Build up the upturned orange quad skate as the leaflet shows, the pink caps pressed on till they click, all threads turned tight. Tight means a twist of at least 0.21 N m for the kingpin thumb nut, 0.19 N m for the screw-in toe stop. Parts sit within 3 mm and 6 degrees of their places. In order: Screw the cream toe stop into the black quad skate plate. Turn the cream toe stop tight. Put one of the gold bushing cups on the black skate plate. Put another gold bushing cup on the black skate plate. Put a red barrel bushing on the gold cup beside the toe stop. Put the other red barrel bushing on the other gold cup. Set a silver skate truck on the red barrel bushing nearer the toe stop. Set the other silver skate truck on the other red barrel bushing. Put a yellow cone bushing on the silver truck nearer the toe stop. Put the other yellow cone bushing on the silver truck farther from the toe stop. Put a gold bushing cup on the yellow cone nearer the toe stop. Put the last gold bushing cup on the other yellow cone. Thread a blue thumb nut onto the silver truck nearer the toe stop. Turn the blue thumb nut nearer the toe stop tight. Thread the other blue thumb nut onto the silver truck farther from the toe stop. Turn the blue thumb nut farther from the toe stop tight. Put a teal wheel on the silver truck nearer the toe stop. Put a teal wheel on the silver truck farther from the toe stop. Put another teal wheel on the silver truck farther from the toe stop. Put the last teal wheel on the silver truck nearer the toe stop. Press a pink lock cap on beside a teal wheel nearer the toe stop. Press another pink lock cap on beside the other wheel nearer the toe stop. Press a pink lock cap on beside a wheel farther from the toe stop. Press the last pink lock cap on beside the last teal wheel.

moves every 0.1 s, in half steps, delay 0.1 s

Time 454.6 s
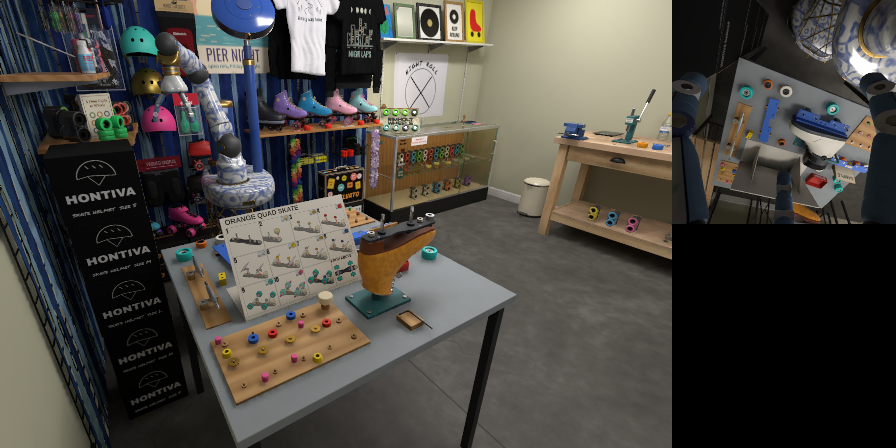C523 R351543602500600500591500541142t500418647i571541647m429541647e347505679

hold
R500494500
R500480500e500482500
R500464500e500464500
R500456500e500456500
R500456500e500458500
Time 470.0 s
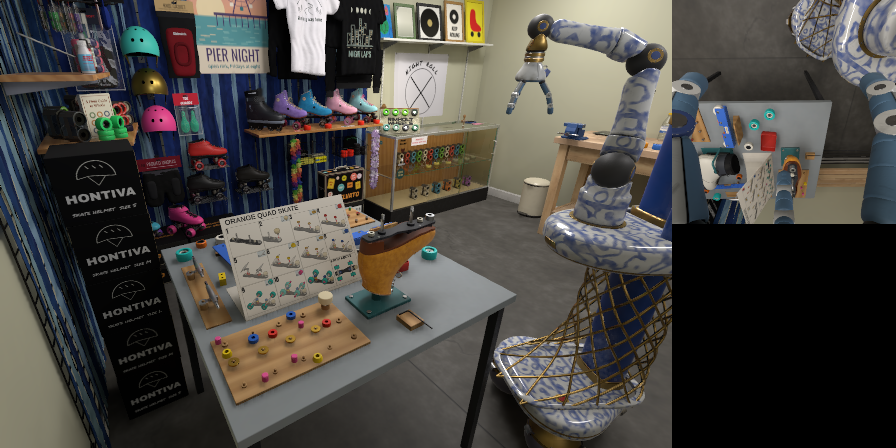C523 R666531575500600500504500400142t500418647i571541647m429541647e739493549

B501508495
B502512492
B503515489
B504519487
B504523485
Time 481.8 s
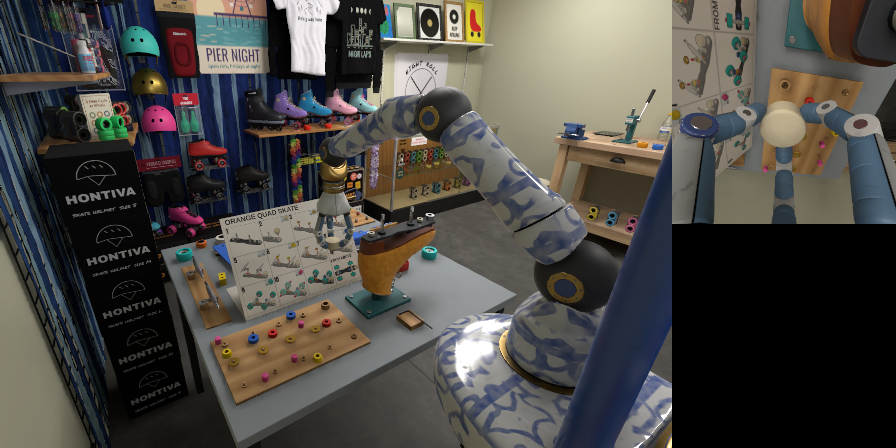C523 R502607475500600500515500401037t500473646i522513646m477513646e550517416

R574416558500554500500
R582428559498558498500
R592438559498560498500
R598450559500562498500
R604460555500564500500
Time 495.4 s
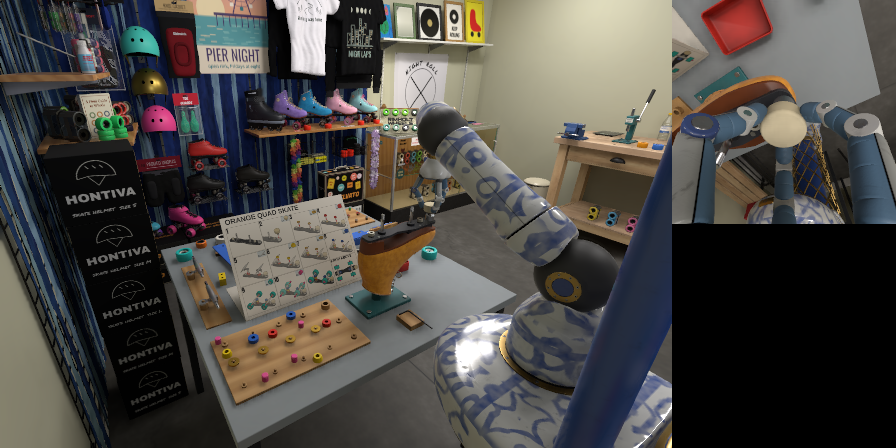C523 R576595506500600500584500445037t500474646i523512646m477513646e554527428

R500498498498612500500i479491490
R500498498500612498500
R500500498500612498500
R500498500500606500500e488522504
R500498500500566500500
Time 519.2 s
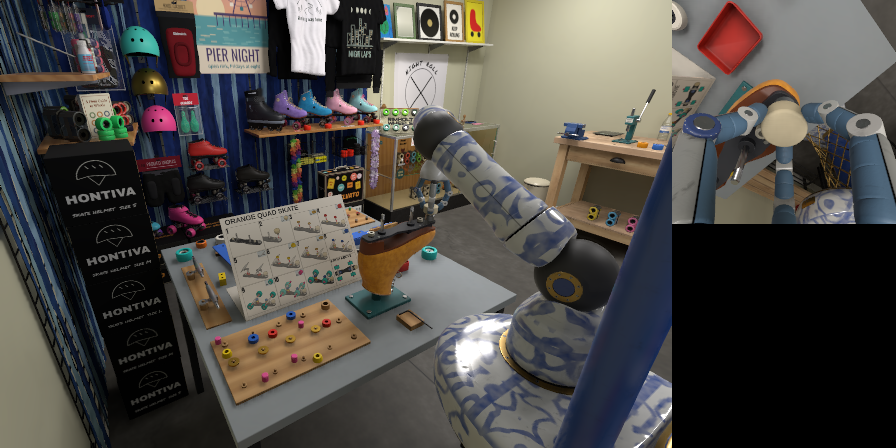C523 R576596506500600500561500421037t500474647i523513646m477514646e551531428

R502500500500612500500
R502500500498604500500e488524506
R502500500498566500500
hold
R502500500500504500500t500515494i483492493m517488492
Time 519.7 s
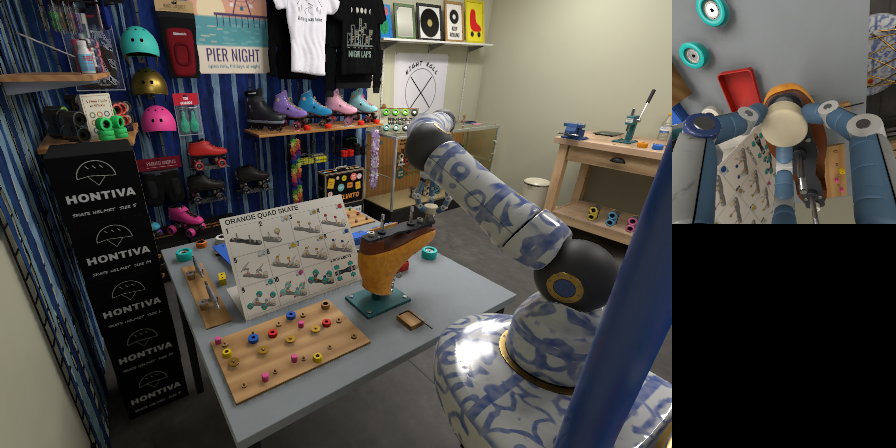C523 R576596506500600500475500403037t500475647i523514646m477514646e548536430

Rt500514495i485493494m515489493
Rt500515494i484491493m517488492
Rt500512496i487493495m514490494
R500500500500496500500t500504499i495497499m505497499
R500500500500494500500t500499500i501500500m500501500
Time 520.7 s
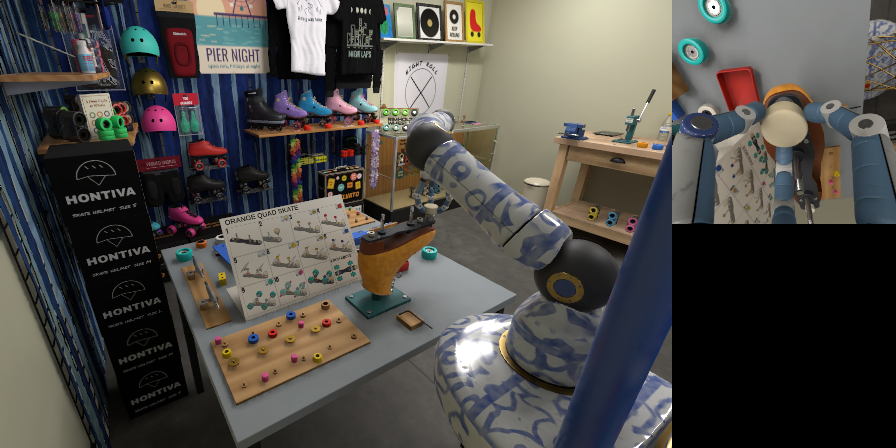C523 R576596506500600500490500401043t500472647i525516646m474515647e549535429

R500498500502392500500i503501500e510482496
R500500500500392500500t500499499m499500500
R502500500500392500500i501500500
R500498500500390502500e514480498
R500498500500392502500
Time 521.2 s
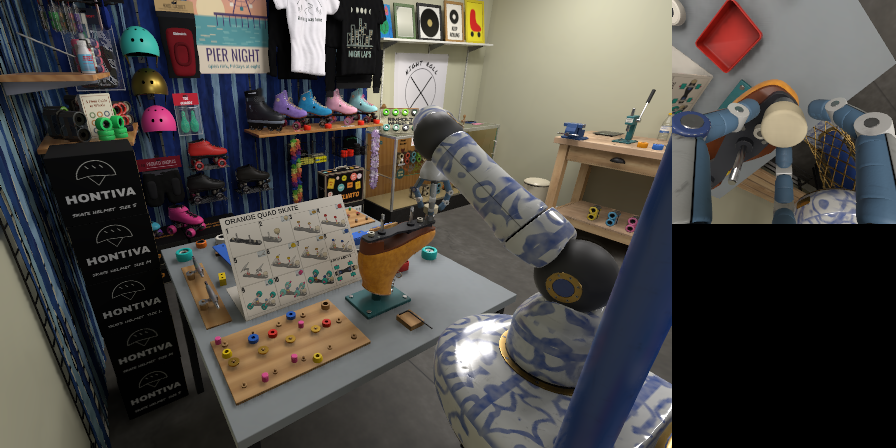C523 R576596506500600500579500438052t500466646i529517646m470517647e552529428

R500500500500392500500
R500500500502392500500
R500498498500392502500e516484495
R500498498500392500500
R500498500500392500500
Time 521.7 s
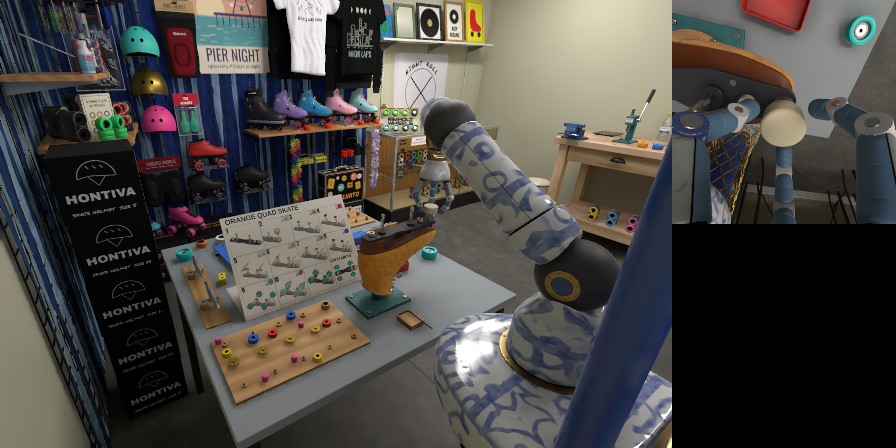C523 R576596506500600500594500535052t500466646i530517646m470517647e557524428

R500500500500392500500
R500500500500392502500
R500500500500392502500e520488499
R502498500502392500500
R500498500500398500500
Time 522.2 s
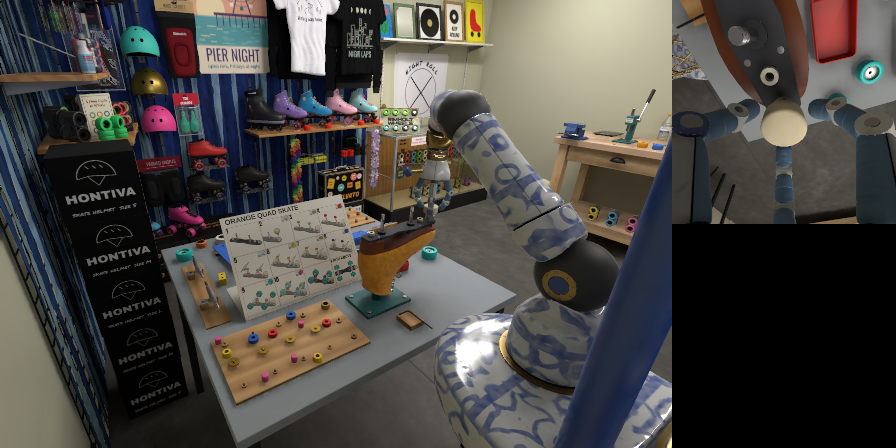C523 R576596506500600500519500598052t500466646i530517646m470517647e563520427

R500498500500438500500
R500500500500478500500
R500500500
hold
Rt500502500i498499500m503499500
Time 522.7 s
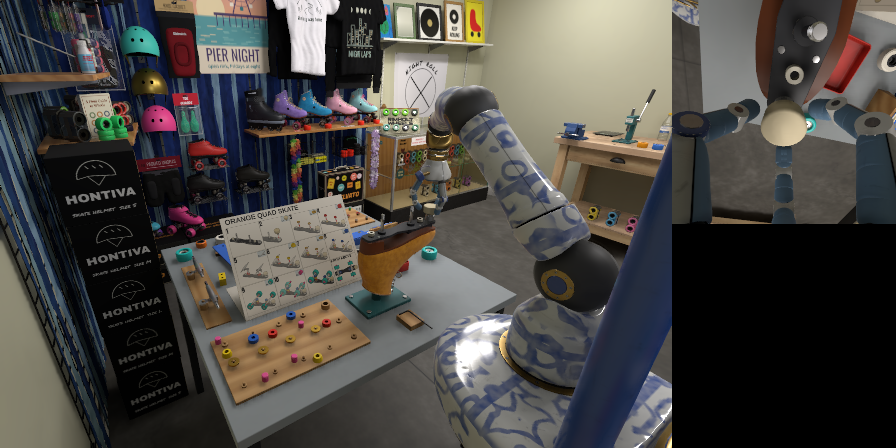C523 R576596506500600500471500596052t500466646i530517646m470517647e565518427

R500500500500504500500t500504500i496498500m505497500
R500500500500506500500t500504500
Rt500504500i496498500m505497500
R500498498500508500500t500504500i496498500m505497500
R500500498500542500500t500504500i496497500m505497500
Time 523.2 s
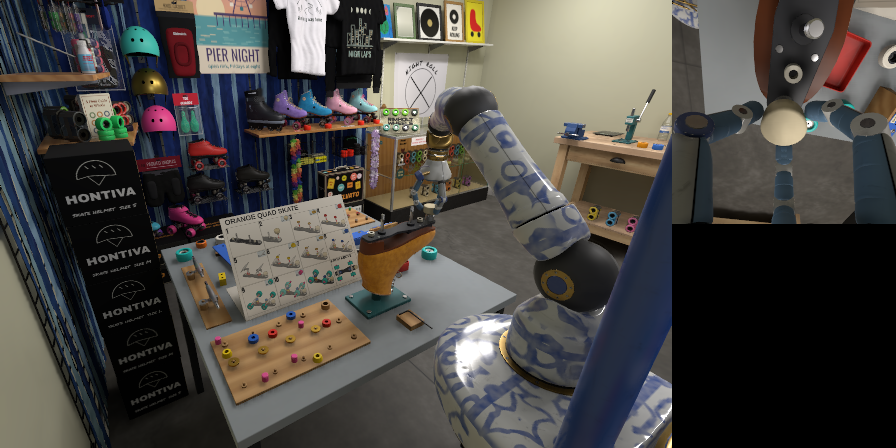C523 R576596506500600500473500596043t500470646i526515646m475514647e565518427

R500500500500578500500t500499500i500499500m501499499
R500500500500596500500t500505498i492496497m508494496e476516501
R500500500500598500500t500512495i484492493m516489492
R500500500500598500500t500517493i479490490m520487489
R500500500500598500500t500516494
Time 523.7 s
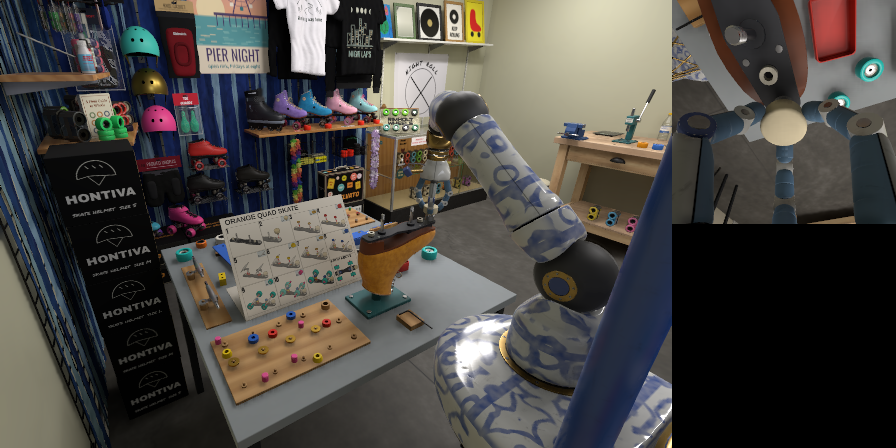C523 R576596506500600500540500592038t500472646i524513646m478514646e561521427

R500498500500600500500m519487490
R500498500498600500500e478518503
R498498500500600500500i479492491m518485490
R498498502500592498500
R500498502500558500500i477496491m515482490
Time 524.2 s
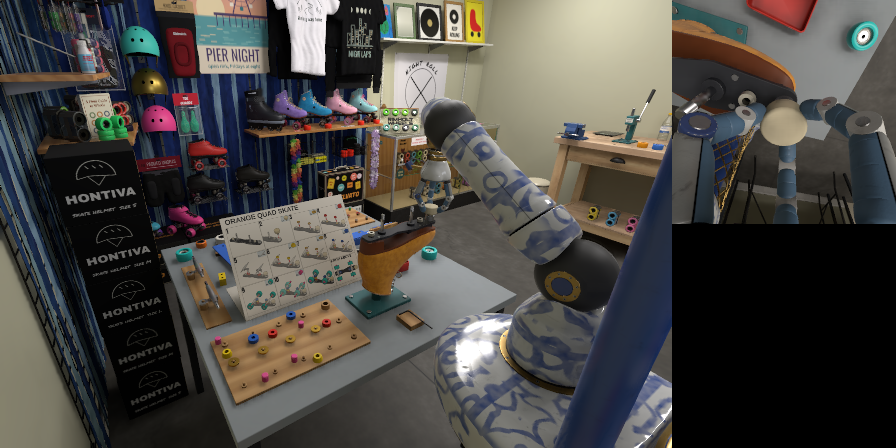C523 R576596506500600500597500523037t500473646i525510646m481516646e556525427

R500498502500522500500i476500491m513477490
R500498500i476503492m512475490
Ri476504492m511473490
Ri475505491m510472489
hold
Ri475507492m510471489
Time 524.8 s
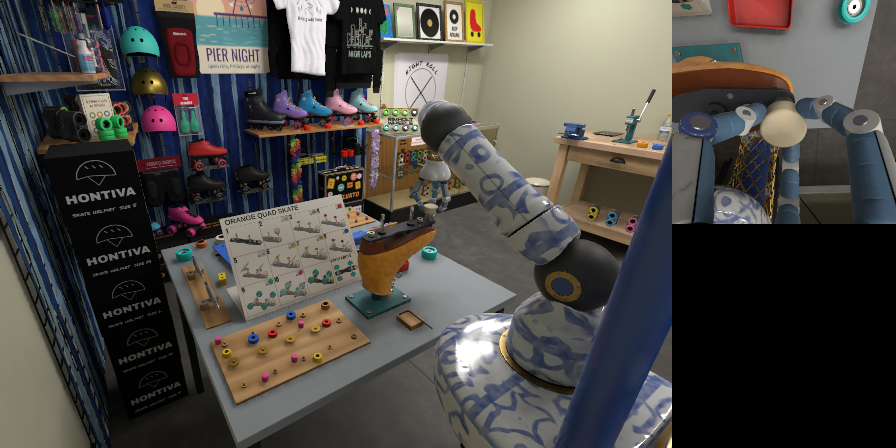C523 R576596506500600500600500499036t500473646i524507645m482519646e555526428

R500496498
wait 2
R500498498t500508497i488501496m509489495
Rt500501500i500499500m501500500
Rt500499500i501500500m499500500
R500496500t500498500i500501500m498500500
R500486500t500498500i500502500m497499500
R500474500t500497500i501502500m497500500
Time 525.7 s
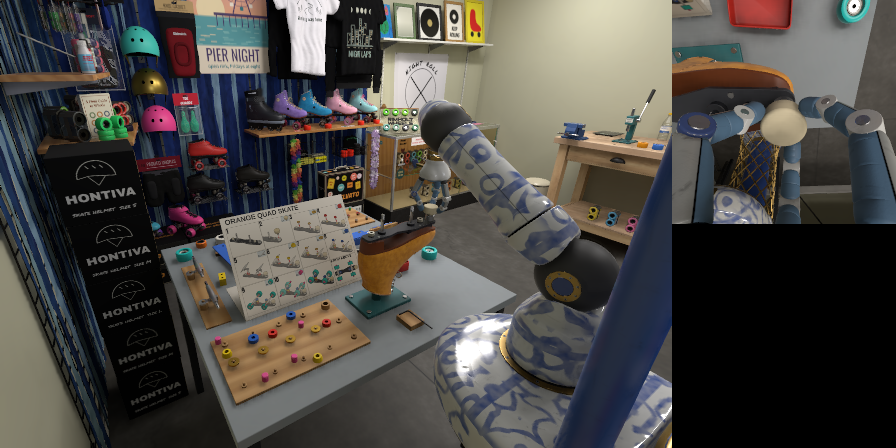C523 R576596506500600500600500498041t500471646i527509646m481521646e555526428

R500470498t500495500i504505500m492500500
R502474500t500497500i503506500m492498500
R500484500t500498500
R500494500m497497500
Ri500502500
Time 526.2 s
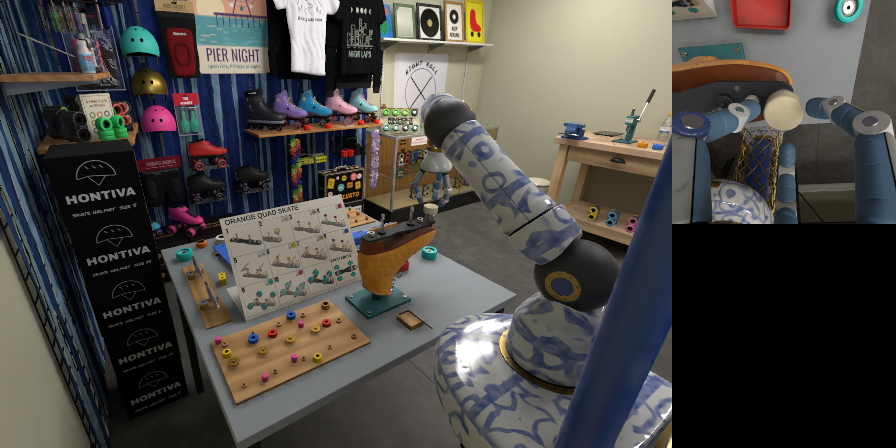C523 R576590506500600500600500497051t500466646i529515646m472519646e556524427

Rm499499500
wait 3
R500502500
hold
R500500500
hold
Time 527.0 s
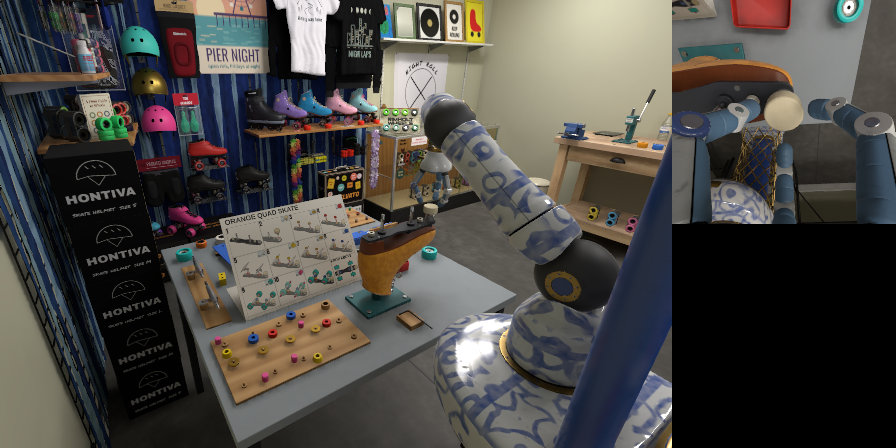C523 R576590506500600500600500497052t500466646i529517646m471517646e556524427

hold
R496482496t500504500i496498500m504497500
R486464488500496500500
R461454469500470500500t500504500e487476466
R434454450500440500500t500504500i496498500m504498500e478466445
R412464433500420500500t500504500i497498500m503498500e476456427
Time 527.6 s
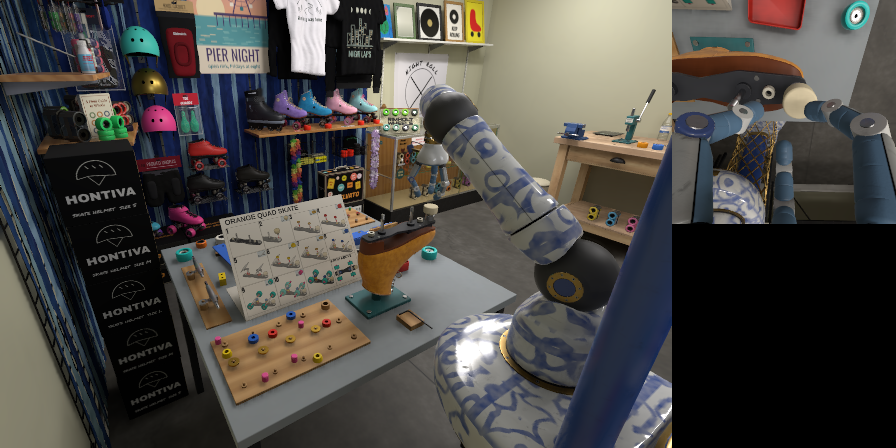C523 R570582502500600500599500513043t500470646i526515646m474515646e555521423

R402478423500408500500t500504499i495497499m505497498e479454421
R397492417498402500500t500501500i499499500m501499500e483458420
R393502417498400500500t500503499i496498499m504497499
R393512417500400500500t500508497i490494496m510494496
R397520419500400500500t500501500i498499500m502499500
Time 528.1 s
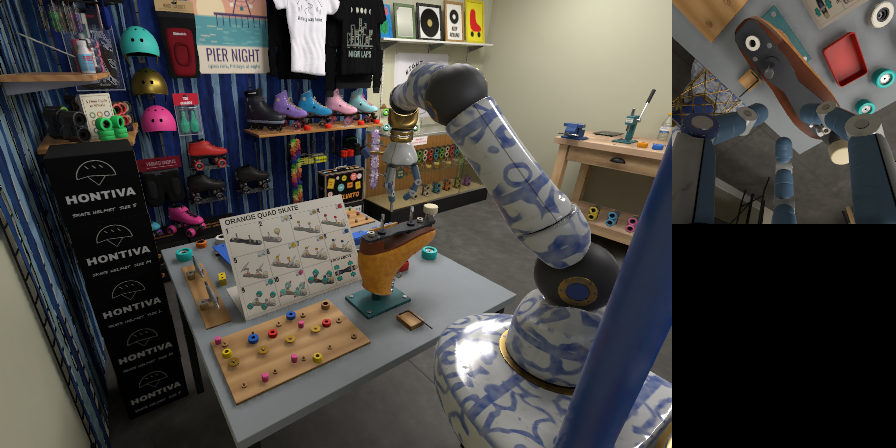C523 R542579482500600501553500585032t500475646i521512646m479512646e549509402

R399528419498400500500t500497502i503502502m496502502
R401536421498402500500
R404546423498404500500e485502470
R408558427498406500500t500499500i502501500e477510477
R412572431500408502500e474516485
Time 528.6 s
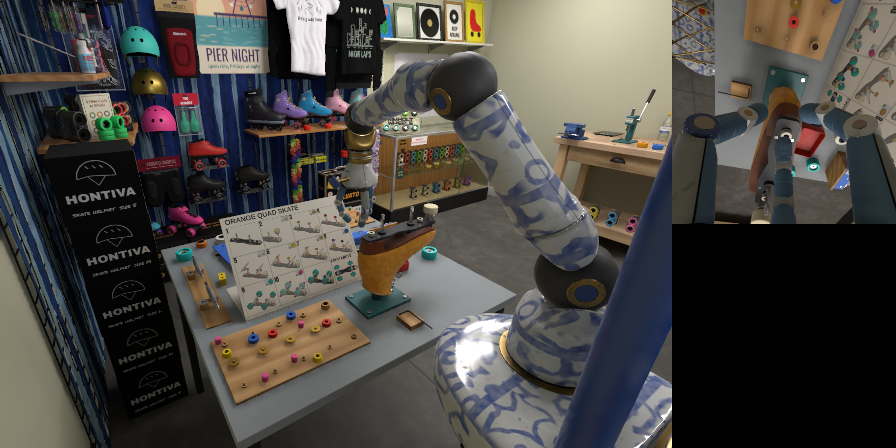C523 R514589461501600500463500593035t500474647i522513647m478512647e548506390

R420584437500412502500m500501500
R432596444498420502500
R443606454498428502500
R455616463500438502500
R465622473500448502500
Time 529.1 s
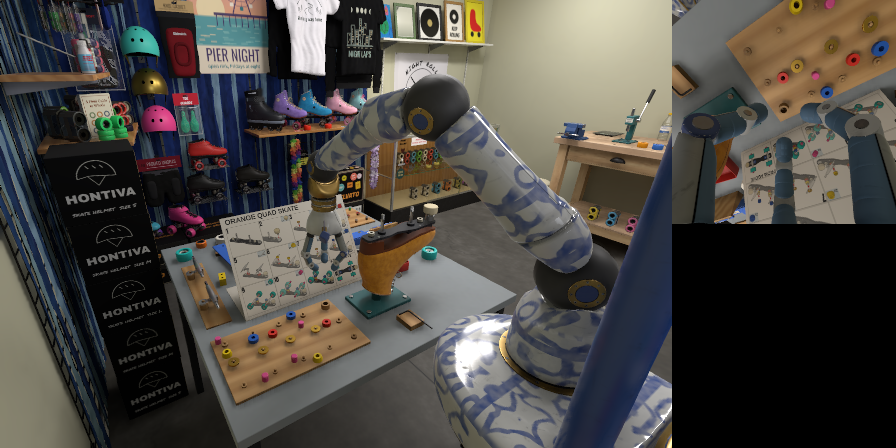C523 R494615447501600500409501541036t500474647i523513646m478513647e539513390

R477624481500460502500
R486620490500470502500e461560521
R494596496500482502500
R500568500500490502500
R502534502
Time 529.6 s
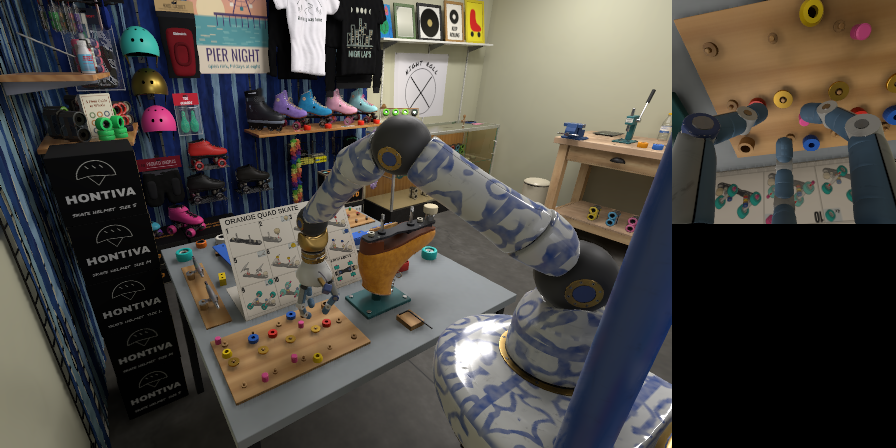C523 R489645443500600500401500511036t500474647i523513646m478513647e528528396

hold
R500498500500500500500
hold
hold
R500524502
R500546504
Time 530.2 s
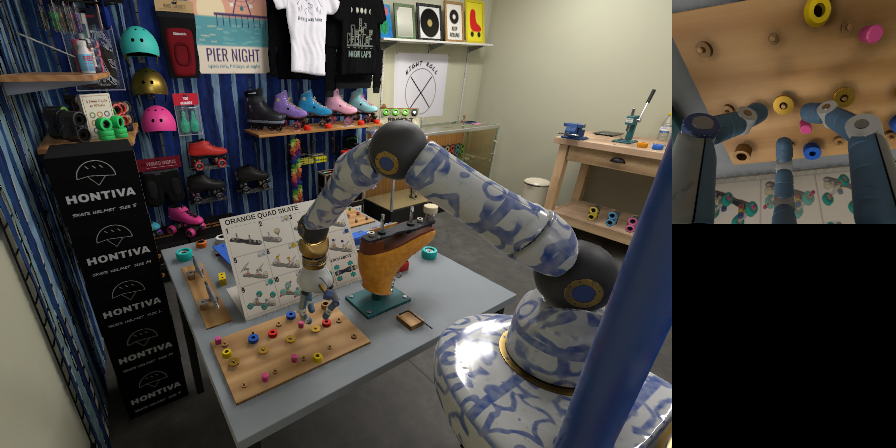C523 R489648443500600500400500510036t500474647i523513646m478513647e527530397

R498548504
R500538502
R502528500
R500520500
hold
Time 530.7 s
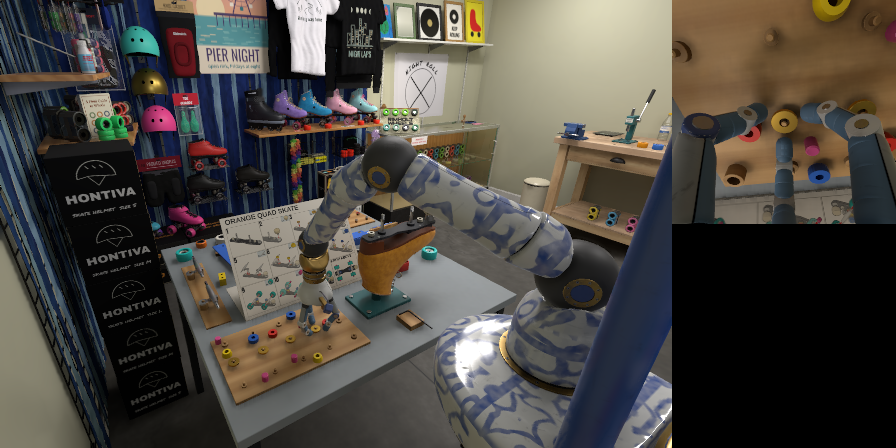C523 R489659443500600499401500510036t500474647i523513646m478513647e524537400

R502504498
hold
R500504498500500500500
Rt500502500i498499500m501499500
Rt500505500i496498500m503498500
hold
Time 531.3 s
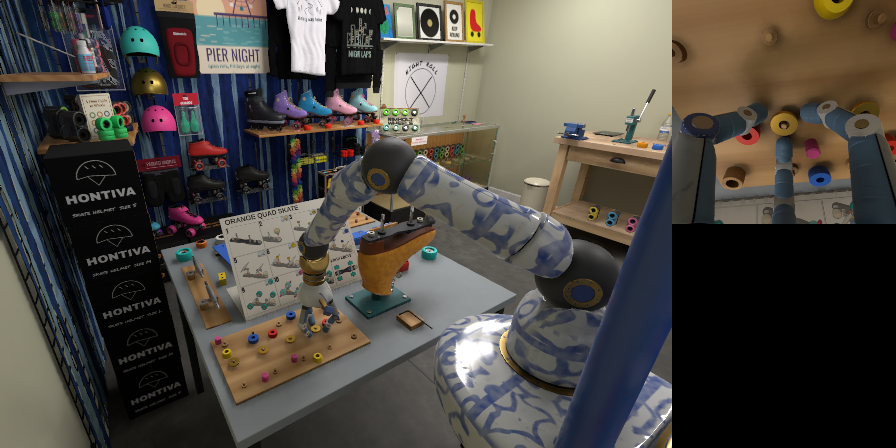C523 R489659443500600500401500510036t500474646i522513646m478513646e524538400

Rt500505500i496497500m504498500
Rt500506500i496497500m504498500
Ri496497500m504498500
Rt500507499i496497500m504498500
Rt500507499i499500500m501499500
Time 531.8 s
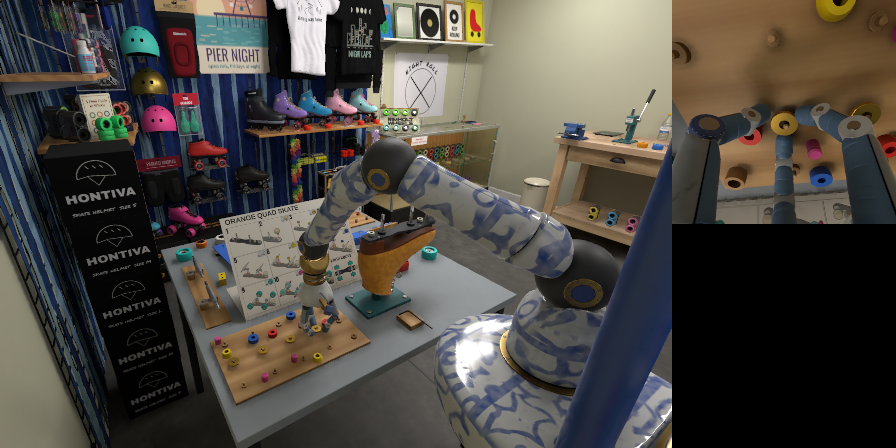C523 R489659443501600500401501510026t500477648i517510647m483510646e524538400

Rt500508499m499500500
R498506500t500507499i500501500
Rt500508499
Rt500508499
Rt500509498
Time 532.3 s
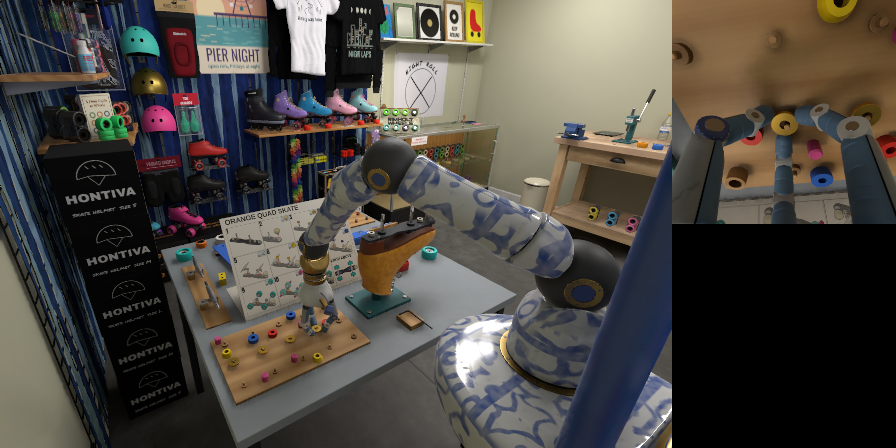C523 R489659443501600500401501510025t500480648i517511647m482510647e524538400

Rt500505498i498498499m502499499
Rt500508496i493495497m506497497
Rt500511495i490493495m510495496
R494504500i490494495m509495496
R496488500i491495496
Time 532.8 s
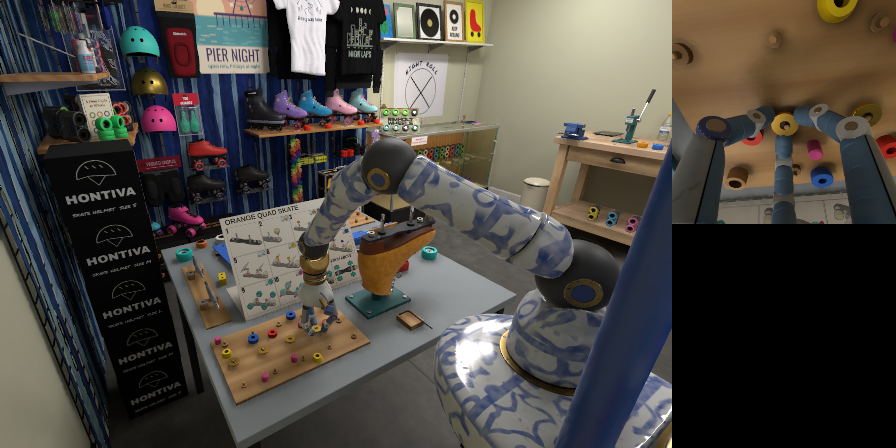C523 R489659443501600500401501510022t500482647i516509647m483509646e524538400

R498468500
R502438502
R506414504500502500500
R512396510500504500500e529438477
R519386517500504500500
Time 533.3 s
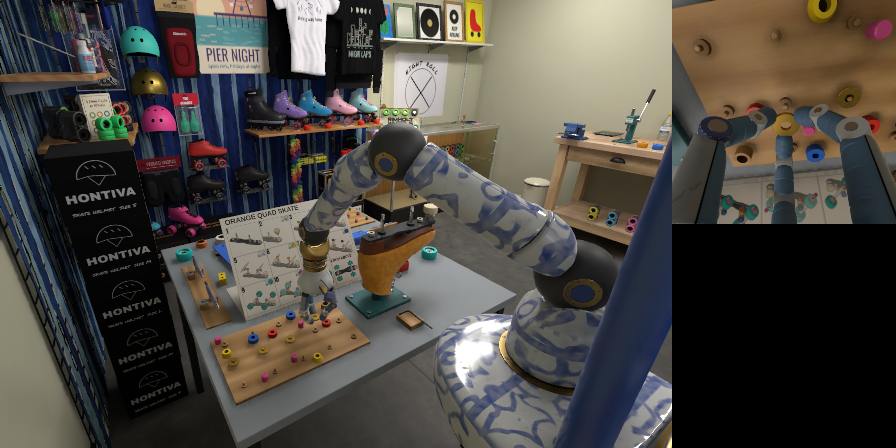C523 R489647444500600500401500511021t500483647i516510647m484510646e528529398

R529386525500506500500
R539388535500508498500
R547392541500508498500
R554398546498508498500
R560404552498508498500
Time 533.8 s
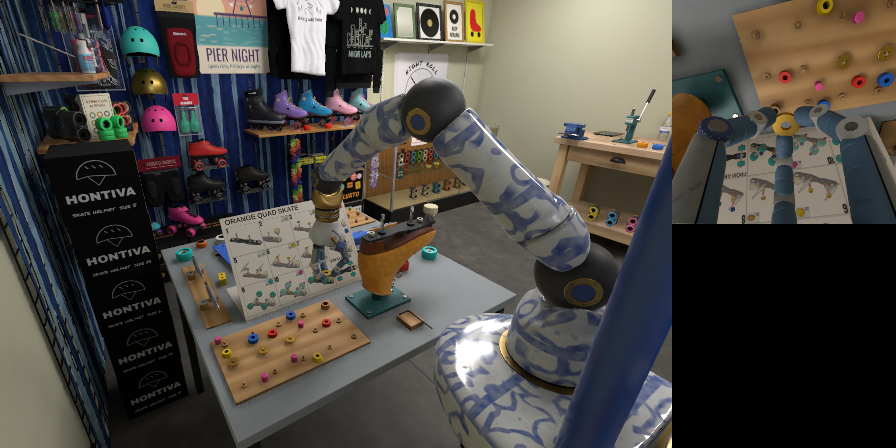C523 R498617451499600501401499517021t500483647i516510647m484510646e540513394

R566410556500508498500t500508497i490495495e540472507
R570418560500510500500e538476509
R574424562500512500500e536482515
R580432565500512498500
R582436567500510498500
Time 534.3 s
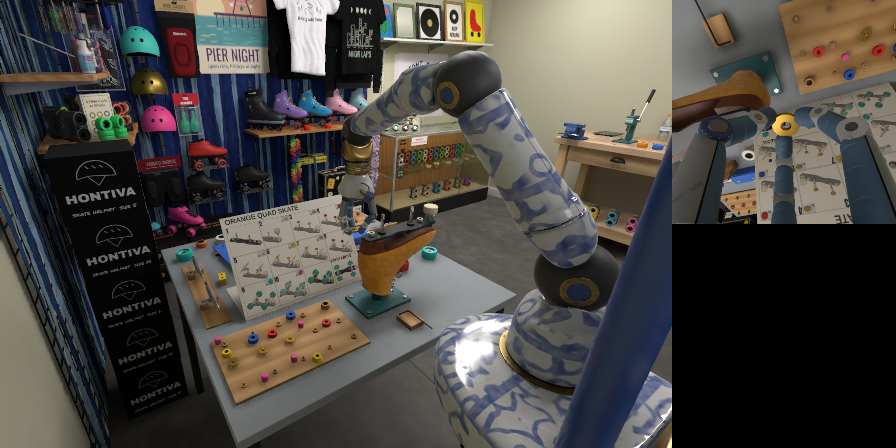C523 R517593465499600500403499526021t500483647i516511647m483510646e552505397

R584442569500510500500
R586450569500512500500
R588458571500512498500
R592468571500514498500
R590488569500514500500
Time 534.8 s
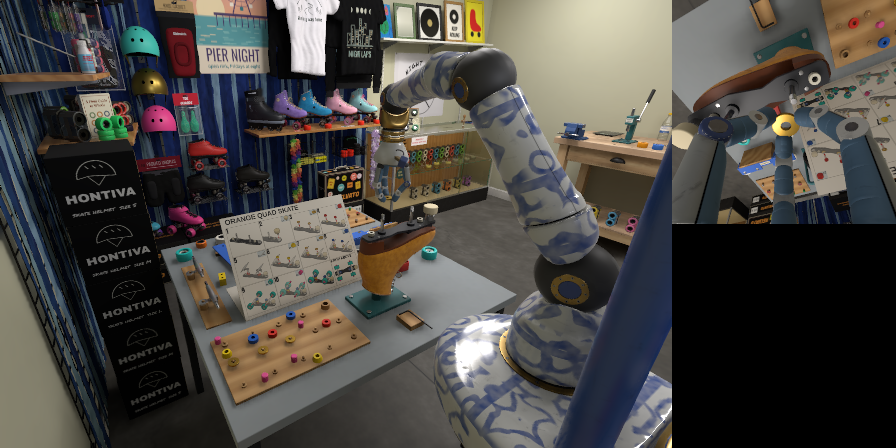C523 R541578483500600500407500536021t500483647i516511647m483510646e561504405

R582510563502512500500e511522546
R553530542502510500500
R525540519
R508528506500504498500m509496496
hold
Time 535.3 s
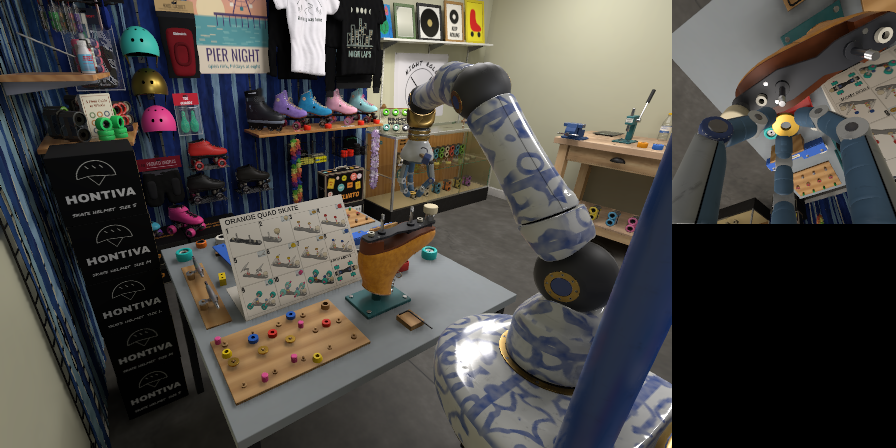C523 R559581496500600500411500545021t500483647i516511647m483510646e564509415

R500500500502500500500
hold
hold
R502514492
R504530486
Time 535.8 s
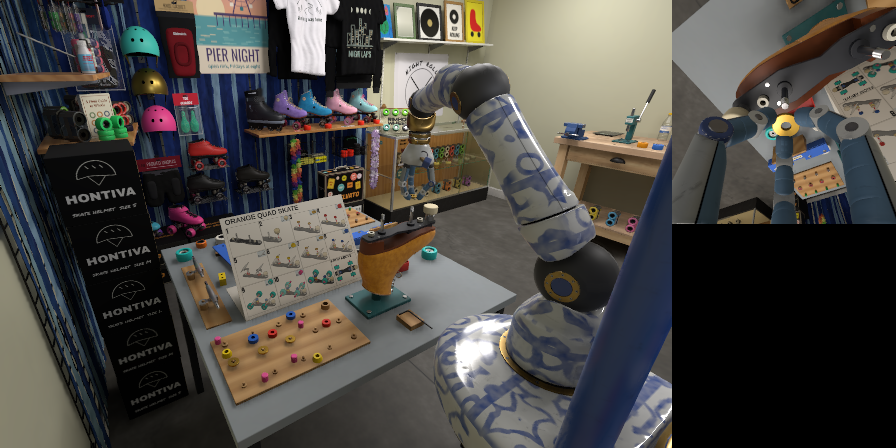C523 R559583496500600500411500545021t500483647i516511647m483510646e564509416

R502528490
R500518498
R498514502
R500512502
R500508504
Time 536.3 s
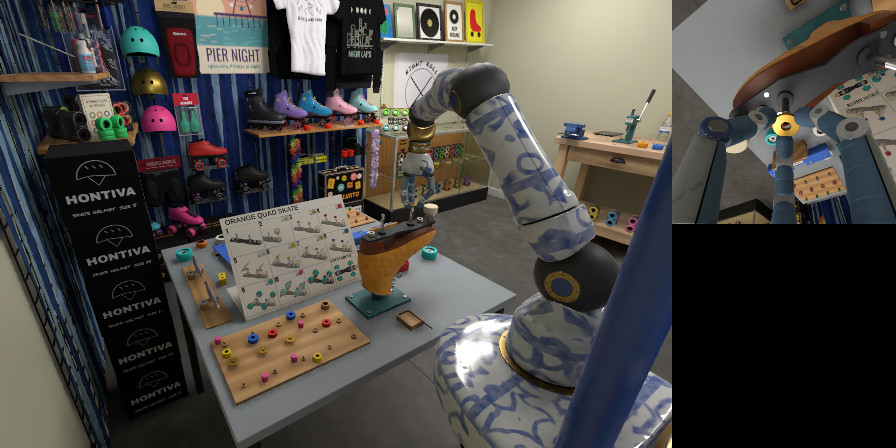C523 R560589495500600500411500545021t500483647i516511647m483510646e563509415

R500506504
R500506502
hold
R500504500
hold
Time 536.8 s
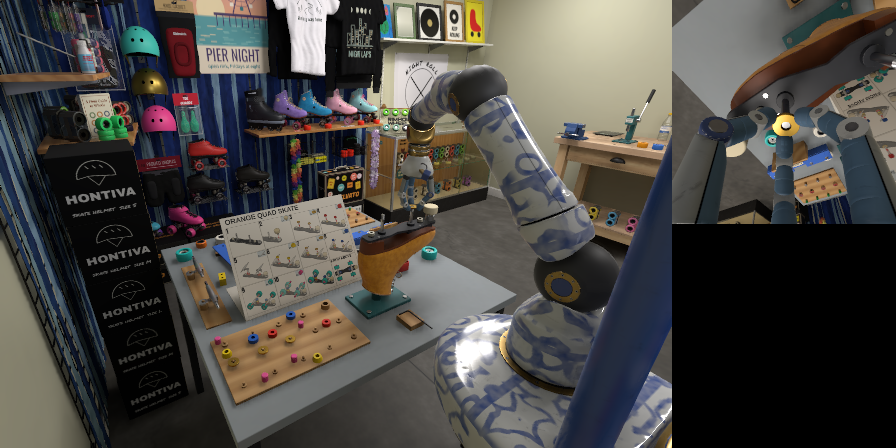C523 R560591495500600500411500545021t500483647i516511647m483510646e563510416

hold
Rt500507497m510496496
R500500500
R500512500
R500526500
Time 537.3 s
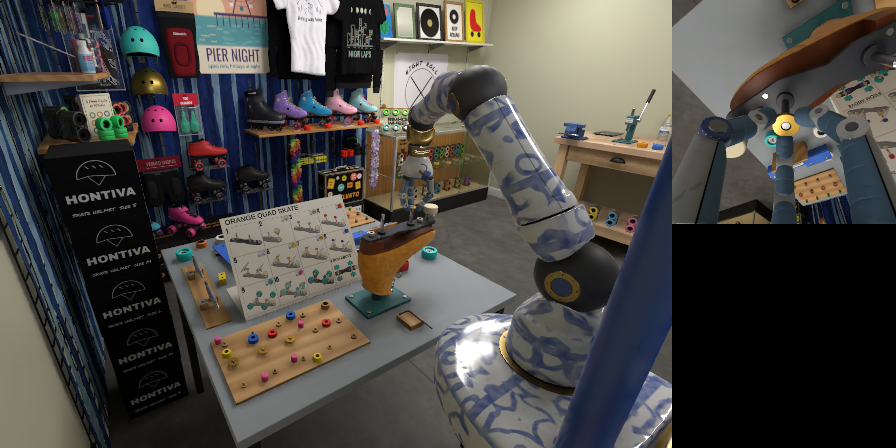C523 R560591495500600500411500545021t500483647i516510647m484511646e563510416

R500534500
R502534500
R502532500
R500530500
R500522498
